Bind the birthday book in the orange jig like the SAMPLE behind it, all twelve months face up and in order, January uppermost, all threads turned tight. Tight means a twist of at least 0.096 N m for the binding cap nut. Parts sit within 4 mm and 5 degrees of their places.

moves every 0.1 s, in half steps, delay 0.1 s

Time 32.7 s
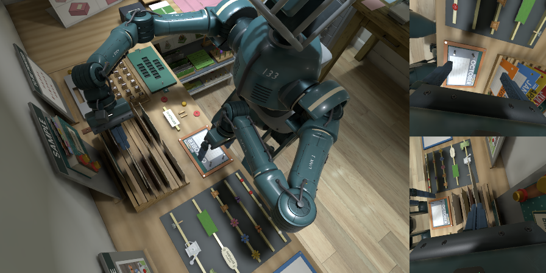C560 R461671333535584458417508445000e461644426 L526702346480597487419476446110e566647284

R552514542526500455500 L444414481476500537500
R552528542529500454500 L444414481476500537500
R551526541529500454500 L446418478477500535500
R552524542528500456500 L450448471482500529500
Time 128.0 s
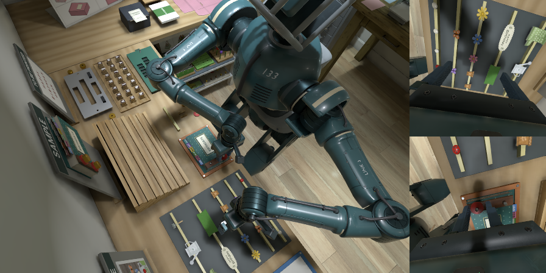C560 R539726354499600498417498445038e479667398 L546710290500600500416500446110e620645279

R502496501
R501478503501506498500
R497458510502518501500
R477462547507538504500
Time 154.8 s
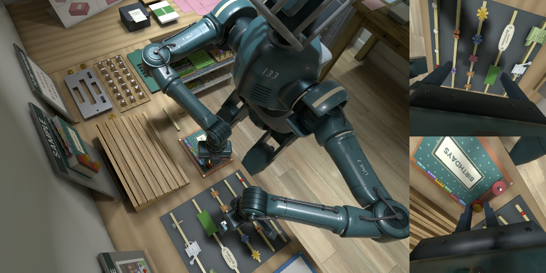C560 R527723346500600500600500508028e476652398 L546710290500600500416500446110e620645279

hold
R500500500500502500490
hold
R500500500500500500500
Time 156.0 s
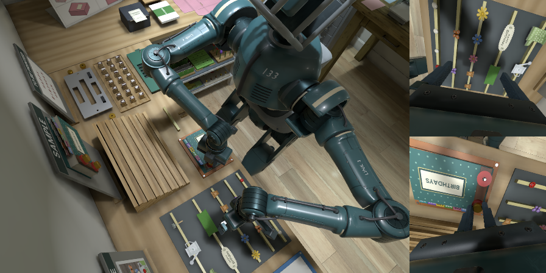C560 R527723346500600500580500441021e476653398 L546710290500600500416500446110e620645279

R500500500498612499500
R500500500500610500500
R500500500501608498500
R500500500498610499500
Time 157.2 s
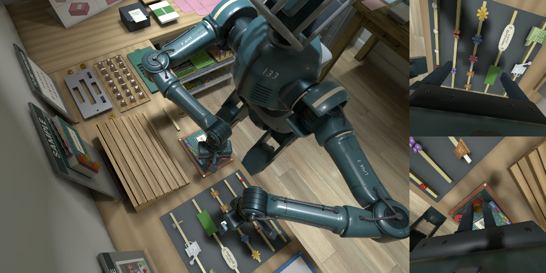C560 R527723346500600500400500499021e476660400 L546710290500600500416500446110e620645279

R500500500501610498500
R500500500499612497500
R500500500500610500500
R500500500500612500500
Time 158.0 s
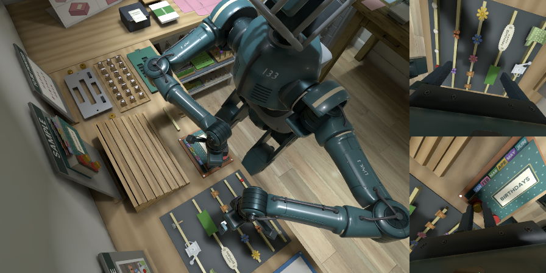C560 R527723346500600500506500600021e477667401 L546710290500600500416500446110e620645279

R500500500500546500507
R500500500500516500500
hold
R500500500500494500500
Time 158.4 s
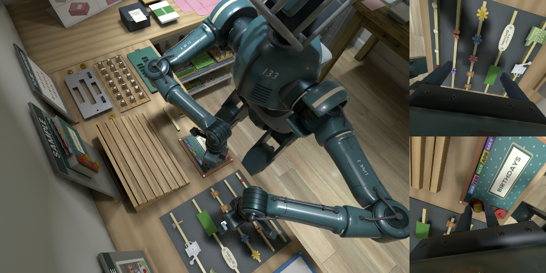C560 R527723346500600500534500594028e477669402 L546710290500600500416500446110e620645279

R500500500500468500500
R500500500500436500500
R500500500500410500500
R500500500500398500500
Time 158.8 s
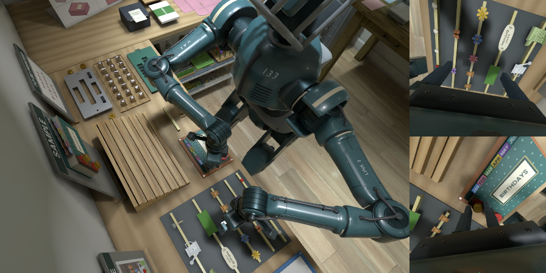C560 R527723346500600500502500600028e477668401 L546710290500600500416500446110e620645279

R500500500499392502500
R500500500499390502500
R502500501500388500500
R501500498500390500500
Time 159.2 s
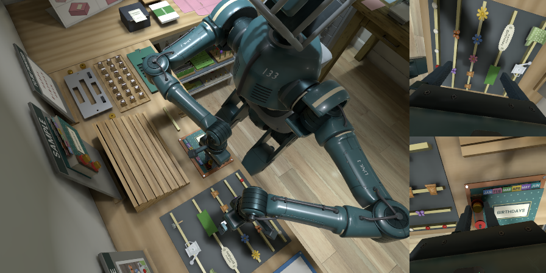C560 R527723346500600500429500570028e476664401 L546710290500600500416500446110e620645279

R500500500499390502500
R500500500499388502500
R500500500500390500500
R500500500502390501500
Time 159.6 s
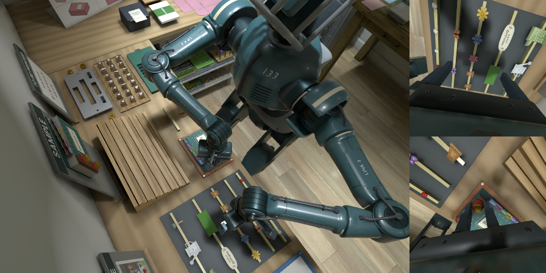C560 R527723346500600500400500494028e476660400 L546710290500600500416500446110e620645279

R500500500500388500500
R500500500500390500500
R498500499499392502500
R500500500499392502500
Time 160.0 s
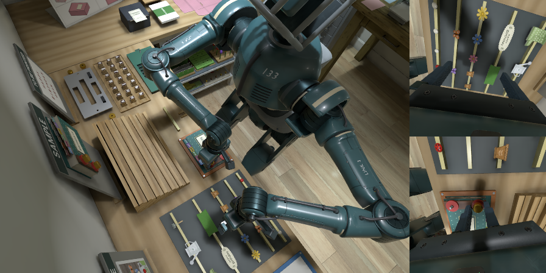C560 R527723346500600500437500422028e476657399 L546710290500600500416500446110e620645279

R500500500500390500500
R500500500502388501500
R500500500501390503500
R500500500499390502500
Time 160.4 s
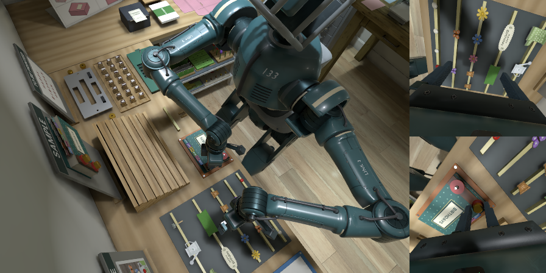C560 R527724346500600500515500401028e476655399 L546710290500600500416500446110e620645279

R500500500500390500500
R500500500500390500500
R500500500500390500500
R500500500502390501500
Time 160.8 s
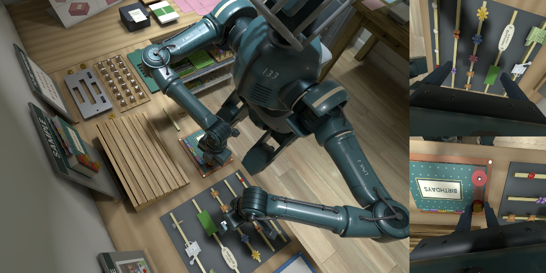C560 R527724346500600500583500444028e476653399 L546710290500600500416500446110e620645279

R500498500501402503500
R500500500499420502500
R500500500500454500500
hold
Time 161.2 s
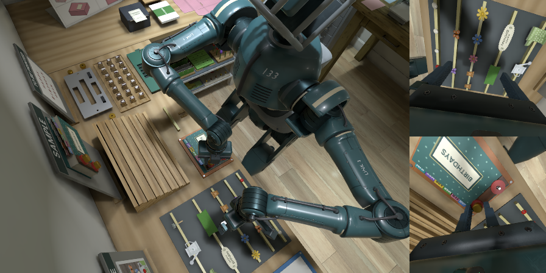C560 R527723346500600500600500507028e476652398 L546710290500600500416500446110e620645279

hold
hold
R500500500500500500490
hold
hold
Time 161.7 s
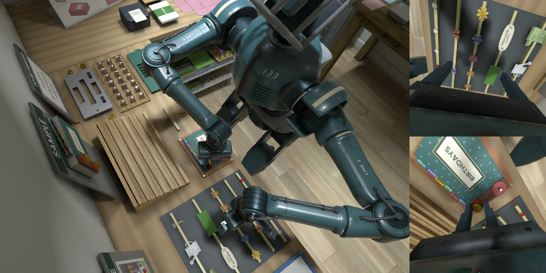C560 R527723346500600500600500509023e476652398 L546710290500600500416500446110e620645279

hold
R500500500500518500500
R500500500500548500496
R500500500500576500500
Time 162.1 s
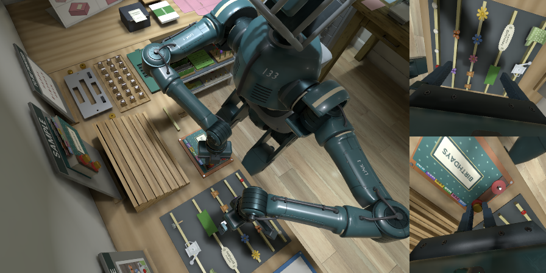C560 R527723346500600500600500499021e476652398 L546710290500600500416500446110e620645279

R500500500499596497500
R500500500499606497500
R500500500500610500500
R500500500500612500500
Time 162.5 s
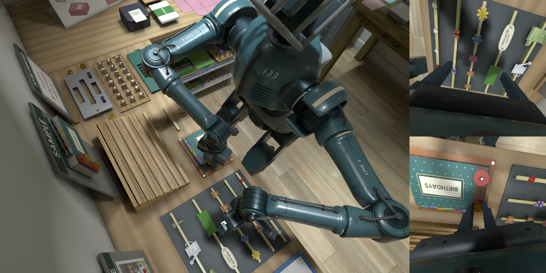C560 R527723346500600500574500433021e476653399 L546710290500600500416500446110e620645279

R500500500499612497500
R500500500499610497500
R500500500500610500500
R500500500500610500500
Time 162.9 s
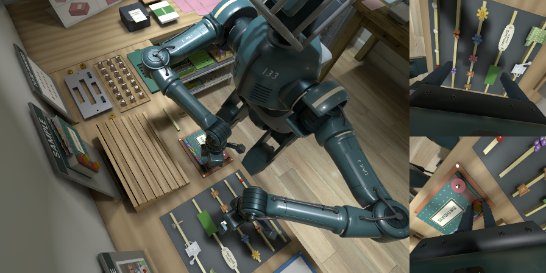C560 R527723346500600500500500400021e476655399 L546710290500600500416500446110e620645279

R500500500498612499500
R500500500498610499500
R500500500501610498500
R500500500501612498500
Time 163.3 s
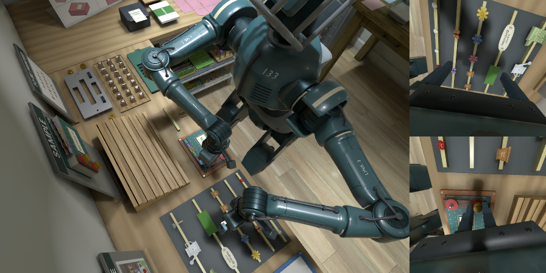C560 R527723346500600500426500433021e476657399 L546710290500600500416500446110e620645279

R500500500500610500500
R500500500500612500500
R500500500498610499500
R500500500498610499500
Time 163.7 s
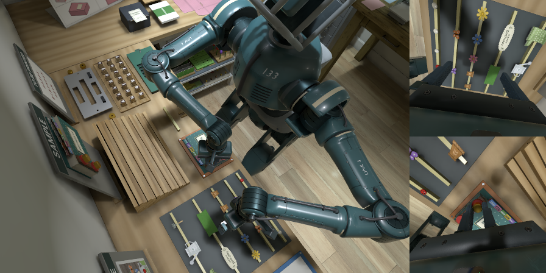C560 R527723346500600500400500509021e476660400 L546710290500600500416500446110e620645279

R500500500501610498500
R500500500501610498500
R500500500500610500500
R500500500500610500500
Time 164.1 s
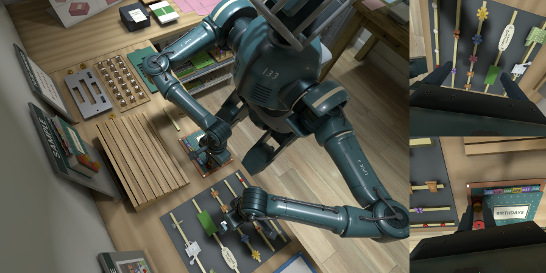C560 R527723346500600500440500580021e476663400 L546710290500600500416500446110e620645279

R500500500501610498500
R500500500499602497500
R500500500500590500500
R500500500500564500510
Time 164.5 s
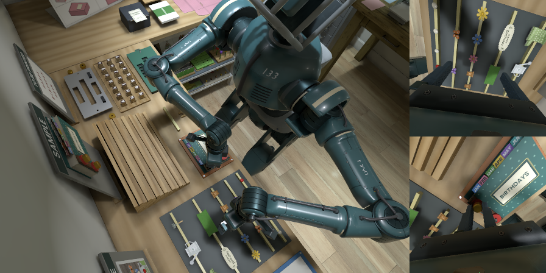C560 R527724346500600500514500599021e477667401 L546710290500600500416500446110e620645279

R500500500500530500507
hold
hold
R500500500500482500500
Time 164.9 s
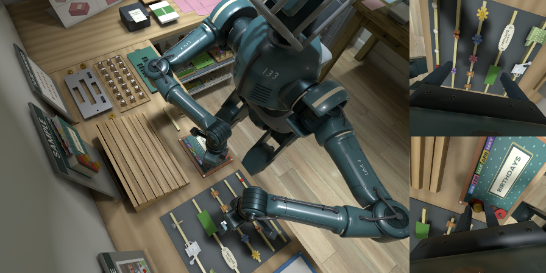C560 R527724346500600500534500594028e477669401 L546710290500600500416500446110e620645279

R500500500500452500500
R500500500500422500500
R500500500500402500500
R500500500499394502500
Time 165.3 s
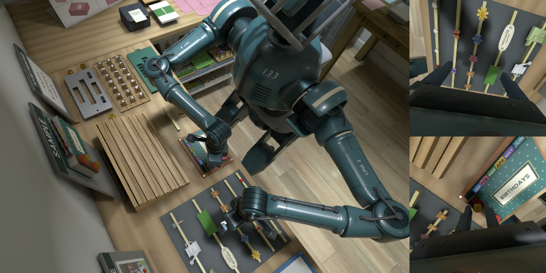C560 R527724346500600500492500600028e477667401 L546710290500600500416500446110e620645279

R500500500499390502500
R500500500500390500500
R500500500500388500500
R500500500499390502500
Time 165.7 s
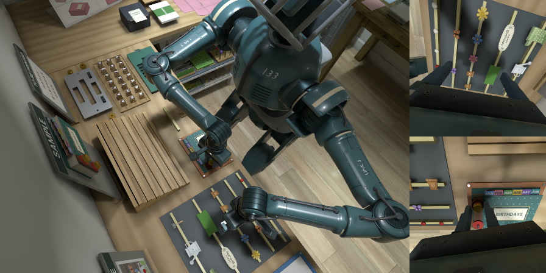C560 R527723346500600500422500562028e476663400 L546710290500600500416500446110e620645279

R500500500499388502500
R500500500500390500500
R500500500502390501500
R500500500499390502500
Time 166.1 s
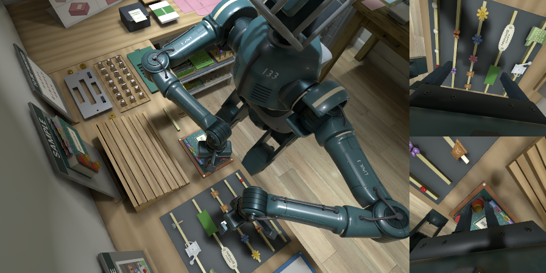C560 R527724346500600500401500484028e476660400 L546710290500600500416500446110e620645279

R500500500500390500500
R500500500502388501500
R501500498499390502500
R500500500500388500500
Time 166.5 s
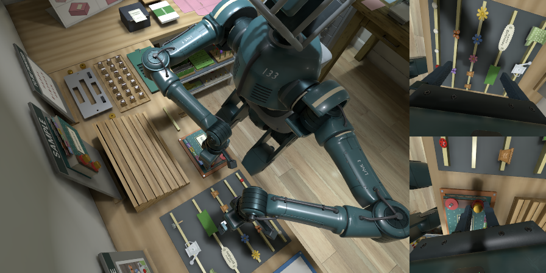C560 R527724346500600500446500416028e476657399 L546710290500600500416500446110e620645279

R499500502500390500500
R500500500500390500500
R500500500499390502500
R498500499499388502500
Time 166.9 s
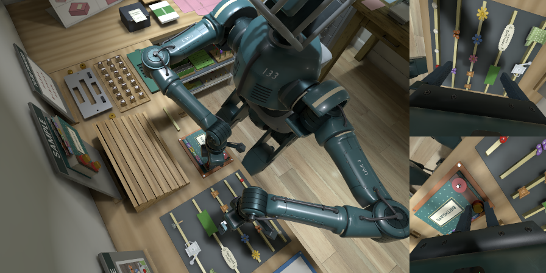C560 R527724346500600500525500403028e476655399 L546710290500600500416500446110e620645279

R500500500502390501500
R500500500502390501500
R500500500500388500500
R500500500499396502500
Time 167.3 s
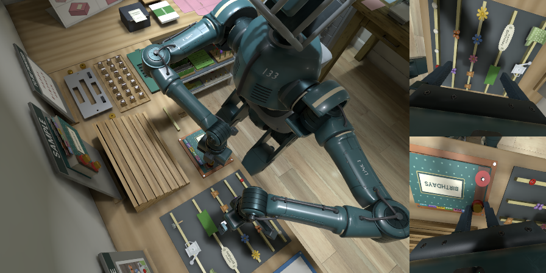C560 R527724346500600500588500453028e476653398 L546710290500600500416500446110e620645279

R500500500499410502500
R500500500500436500500
R500500500500470500500
hold
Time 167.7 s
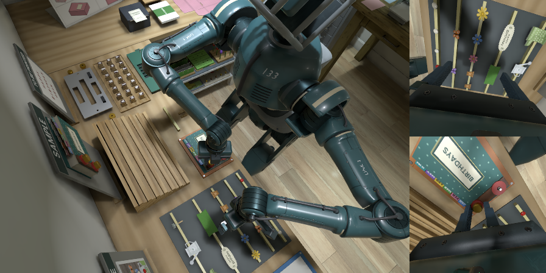C560 R527724346500600500600500509028e476652398 L546710290500600500416500446110e620645279

hold
R500500500500502500489
hold
hold
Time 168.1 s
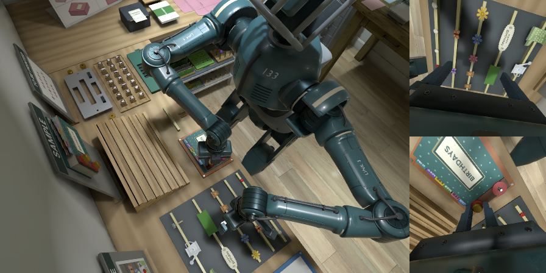C560 R527724346500600500600500509022e476652398 L546710290500600500416500446110e620645279

hold
R500500500500504500500
R500500500500532500500
R500500500500564500500
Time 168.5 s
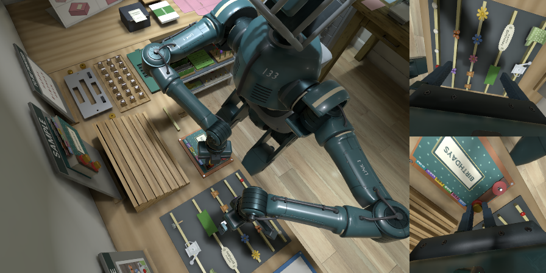C560 R527724346500600500600500505021e476652398 L546710290500600500416500446110e620645279

R500500500501588498500
R500500500501602498500
R500500500501610498500
R500500500498610499500
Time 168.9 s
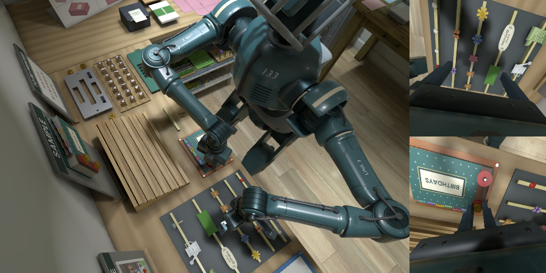C560 R527724346500600500580500440021e476653398 L546710290500600500416500446110e620645279

R500500500498610499500
R500500500499610497500
R500500500501610498500
R500500500500610500500
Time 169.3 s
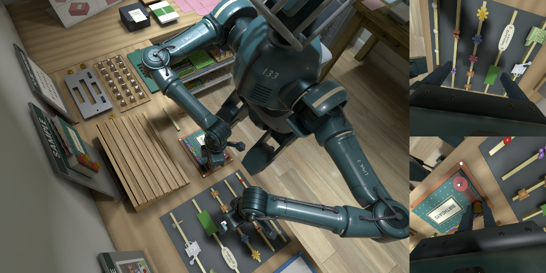C560 R527724346500600500510500401021e476655399 L546710290500600500416500446110e620645279

R501500498500610500500
R501500498498610499500
R500500500498610499500
R500500500499610497500
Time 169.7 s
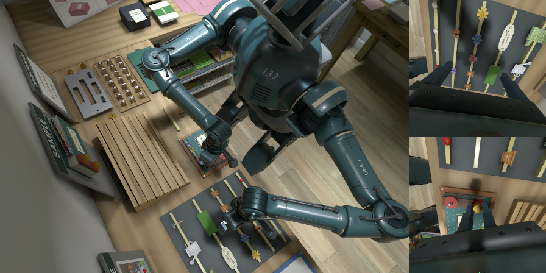C560 R527724346500600500434500425021e476657399 L546710290500600500416500446110e620645279

R500500500500612500500
R500500500500612500500
R500500500501610498500
R500500500501610498500
